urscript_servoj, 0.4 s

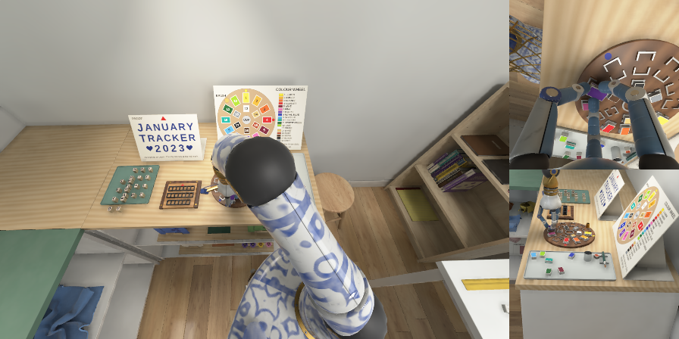R joints -72 40 -15 105 16 38 32, 289 398 40, 0 -1 -100, 97 26 -1, 17, tips 0 -15 145, 15 8 146, -16 8 146. Torso joints 532. Base. Camera 6 179 745, 52 22 -82, 39 -92 0
servoj([-1.2545, 0.6979, -0.2672, 1.8278, 0.2832, 0.6601, 0.5619])
rq_move(224)
set_thumb([0.000, -0.015, 0.145])
set_index([0.015, 0.008, 0.146])
set_middle([-0.016, 0.008, 0.146])
set_torso([0.532])
set_base([0.000, 0.000, 0.0000])

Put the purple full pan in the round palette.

servoj([-1.2579, 0.7112, -0.2661, 1.8303, 0.2923, 0.6456, 0.5760])
rq_move(251)
set_thumb([0.000, -0.011, 0.144])
set_index([0.007, 0.005, 0.142])
set_middle([-0.008, 0.005, 0.142])
